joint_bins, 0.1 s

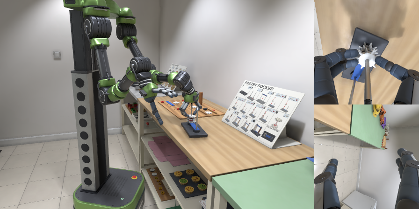R joints 35 9 121 0 -106 -1, 533 -537 226, 74 -50 -45, 37 -25 89, 126, tips 0 -75 146, 12 74 147, -12 74 147. L joints -41 40 55 -39 -86 -103, 606 -137 72, 0 0 -100, 80 60 0, 32, tips 0 25 129, 12 -24 130, -12 -24 132. Torso joints 676. Base. Camera 691 -1395 482, -22 94 -26, 97 23 1

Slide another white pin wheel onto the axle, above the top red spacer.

128 128 128 128 128 128 255 128 128 128 128 128 128 128 128 128 128 128 128 128 128 128 60 128 128 128 128 126 129 128 128 128 128 128 128 128
